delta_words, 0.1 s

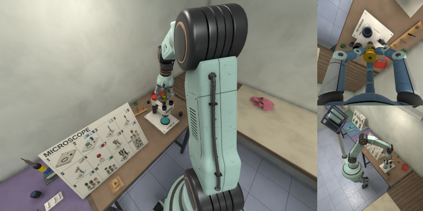R 35 485 554, 0 100 -1, -76 0 65, 28, tips 0 -22 146, 19 11 146, -19 11 146. Base. Camera 1543, 0 72 70, 100 0 0

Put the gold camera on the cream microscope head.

R down 5 close 15t500510496i488493494m513492494
